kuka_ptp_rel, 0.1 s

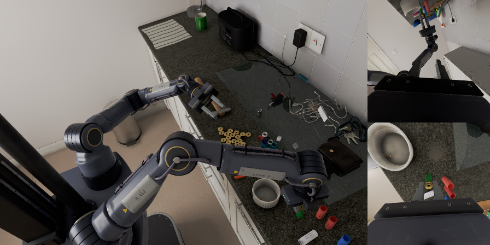R joints -16 63 -66 52 39 74 73, 642 -328 69, 9 -2 -100, 97 -21 9, 21. L joints 48 92 99 90 143 -46 90, 554 37 210, 16 -99 5, 86 17 48, 36. Torso joints 528. Camera 307 -559 844, 13 68 -72, 92 -35 -17

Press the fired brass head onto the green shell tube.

R: PTP_REL {A1 0.25, A2 0.19, A3 0.09, A4 -0.41, A5 0.05, A6 0.08, A7 0.11}
R: GRIP(0.3)
